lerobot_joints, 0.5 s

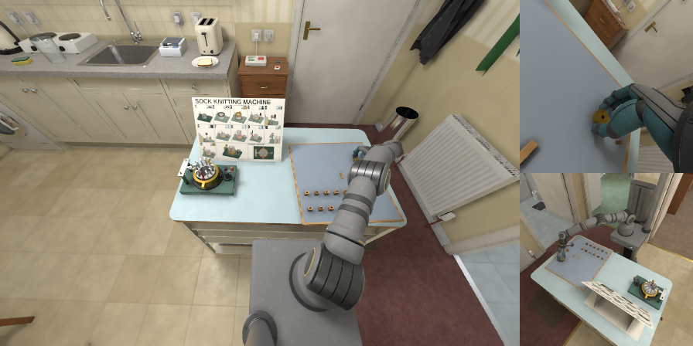R joints 26 71 -29 49 70 48 -75, 593 -320 23, 0 0 -100, 100 5 0, 25, tips 13 20 105, 20 58 105, 6 58 105. Torso joints 536. Base. Camera 13 159 699, 58 1 -81, 2 -100 0
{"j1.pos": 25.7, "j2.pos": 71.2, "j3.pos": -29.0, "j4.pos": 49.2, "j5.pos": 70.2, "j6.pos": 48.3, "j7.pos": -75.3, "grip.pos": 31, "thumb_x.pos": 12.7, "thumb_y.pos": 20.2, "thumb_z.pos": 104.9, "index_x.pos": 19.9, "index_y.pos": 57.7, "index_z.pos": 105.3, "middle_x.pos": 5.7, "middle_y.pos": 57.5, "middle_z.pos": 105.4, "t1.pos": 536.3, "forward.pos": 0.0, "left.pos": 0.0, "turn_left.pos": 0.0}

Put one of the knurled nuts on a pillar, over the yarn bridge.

{"j1.pos": 25.2, "j2.pos": 68.9, "j3.pos": -29.8, "j4.pos": 50.1, "j5.pos": 69.2, "j6.pos": 49.7, "j7.pos": -74.0, "grip.pos": 8, "thumb_x.pos": 14.0, "thumb_y.pos": 34.7, "thumb_z.pos": 101.3, "index_x.pos": 18.9, "index_y.pos": 50.7, "index_z.pos": 103.3, "middle_x.pos": 4.7, "middle_y.pos": 49.5, "middle_z.pos": 102.4, "t1.pos": 536.3, "forward.pos": 0.0, "left.pos": 0.0, "turn_left.pos": 0.0}
